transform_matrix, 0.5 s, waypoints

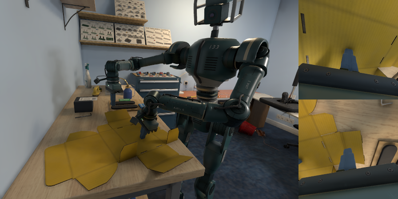R 495 -286 988, 1 0 -100, -5 -100 0, 0. L 467 -28 895, -2 -29 -96, -6 -96 29, 0. Base. Camera 840 460 1267, -61 -74 -29, -78 62 5
right matrix: 0.998 -0.055 0.010 0.495 -0.055 -0.998 0.001 -0.286 0.010 -0.001 -1.000 0.988; gripper: 0.000
left matrix: 0.998 -0.063 -0.015 0.467 -0.065 -0.955 -0.288 -0.028 0.004 0.288 -0.958 0.895; gripper: 0.000
base: 0.000 0.000 0.000

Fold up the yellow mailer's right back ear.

right matrix: 0.998 -0.055 0.006 0.569 -0.055 -0.998 0.005 -0.278 0.005 -0.005 -1.000 0.900
left matrix: 0.998 -0.059 -0.020 0.467 -0.063 -0.957 -0.282 -0.028 -0.003 0.283 -0.959 0.878
